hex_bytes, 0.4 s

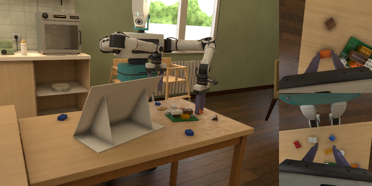R 113 364 1497, 0 100 0, 97 0 26, 62. L 388 464 1395, 0 100 0, -64 0 -77, 46. Base. Camera 482, 1 26 97, 100 -4 0

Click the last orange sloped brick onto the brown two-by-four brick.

8008008008008008008337EF8E65B47FD8078E0B6D800800800
